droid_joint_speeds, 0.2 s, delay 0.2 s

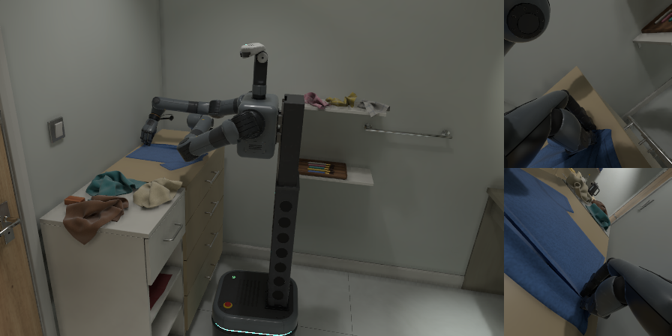R joints 52 47 -31 53 95 -77 -84, 689 -330 968, 20 -1 -98, 13 99 2, 0, tips 17 38 124, 24 53 125, 6 50 126, -13 47 121. L joints 62 2 -71 92 59 -61 -1, 361 -288 968, 1 0 -100, 11 99 1, 1, tips 16 -34 124, 24 -50 125, 6 -52 125, -13 -48 122. Torso joints 723. Base. Camera -64 1776 1735, 7 -92 -38, -99 -9 5

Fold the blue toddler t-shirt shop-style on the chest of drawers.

[-0.06, 0.12, 0.04, 0.29, 0.01, -0.03, 0.19, 1.00, 0.000, 0.000, 0.000, 0.000, 0.000, 0.000, 0.000, 0.000, 0.000, 0.000, 0.000, 0.000, 0.05, 0.04, 0.07, 0.14, 0.01, -0.10, 0.07, 1.00, 0.000, 0.000, 0.000, 0.000, 0.000, 0.000, 0.000, 0.000, 0.000, 0.000, 0.000, 0.000, 0.001, 0.000, 0.000, 0.00]
